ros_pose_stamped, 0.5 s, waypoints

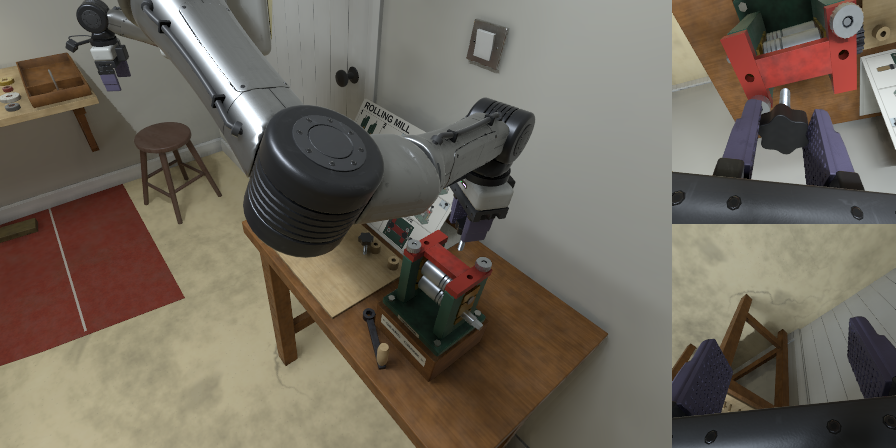R 392 -400 288, 0 0 -100, 0 -100 0, 94. L -389 367 323, 1 0 -100, 7 -100 0, 36. Base. Camera -116 827 767, -9 -73 -67, -99 11 0
right_pose: {position: {x: 0.3918, y: -0.3997, z: 0.2883}, orientation: {x: -1.000, y: 0.000, z: 0.000, w: 0.000}}
right_gripper: {position: 0.0940}
left_pose: {position: {x: -0.3893, y: 0.3674, z: 0.3229}, orientation: {x: -0.999, y: -0.036, z: -0.003, w: 0.001}}
left_gripper: {position: 0.0360}
base: {forward: 0.0000, left: 0.0000, turn_left: 0.000}

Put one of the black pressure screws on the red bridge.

right_pose: {position: {x: 0.3917, y: -0.3997, z: 0.2885}, orientation: {x: -1.000, y: 0.000, z: 0.000, w: 0.000}}
left_pose: {position: {x: -0.3982, y: 0.4030, z: 0.3105}, orientation: {x: -0.991, y: -0.137, z: -0.001, w: 0.001}}
left_gripper: {position: 0.0001}
